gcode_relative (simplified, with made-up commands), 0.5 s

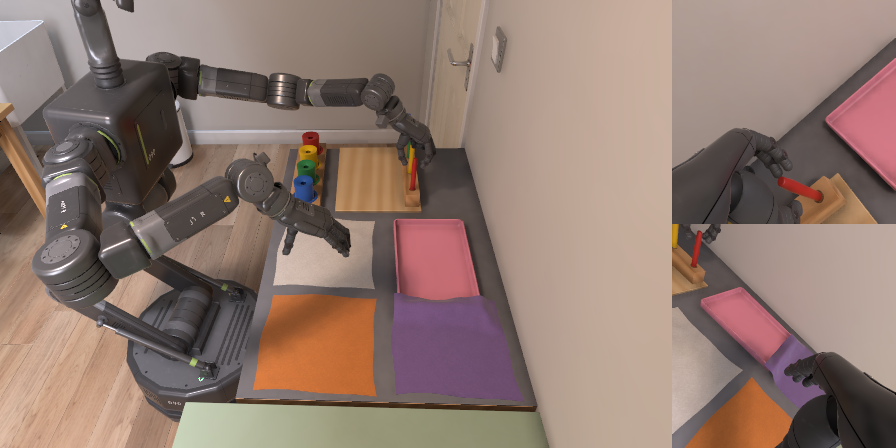R 531 -263 211, 0 0 -100, 97 26 0, 96, tips 15 -12 123, 21 106 124, 4 106 125, -13 107 122, -28 104 102. L 727 159 146, 0 0 -100, -100 0 0, 34, tips 15 -24 124, 23 -73 125, 6 -73 124, -10 -40 65, -21 -39 59. Base. Camera 696 -934 891, -13 73 -67, 99 14 -4

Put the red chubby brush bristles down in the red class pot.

T2 G91 G1 X0.5 Y0.2 Z-7.5 A0.0 B0.0 C0.0 S29.4
T2 M100 (thumb) -0.1 -4.6 0.7
T2 M100 (index) 0.0 5.4 0.5
T2 M100 (middle) 0.0 4.6 0.5
